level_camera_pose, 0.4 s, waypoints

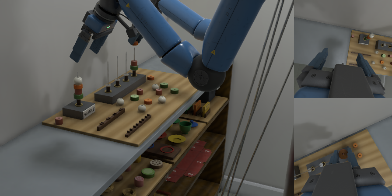R -43 450 1826, -44 82 37, 64 0 77, 29. L -169 343 1241, -46 87 21, 42 0 91, 94. Base. Camera 651, 1 36 93, 100 -2 0
R489612707456582537564500577029 L458586560454587521542500591094 B500500500

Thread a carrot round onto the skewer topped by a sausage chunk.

R489617707456582537564500577022
